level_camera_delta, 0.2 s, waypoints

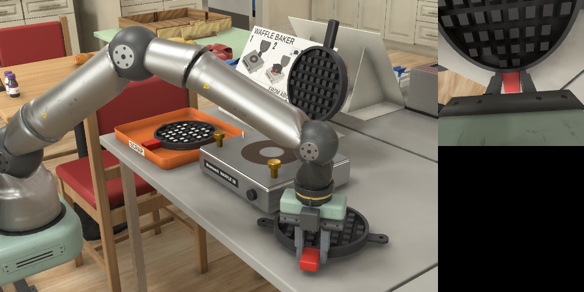R 147 583 833, 0 100 1, 95 0 -32, 32. Camera 607, -2 40 92, 100 4 0

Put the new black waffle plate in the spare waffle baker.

R501482499502500499468
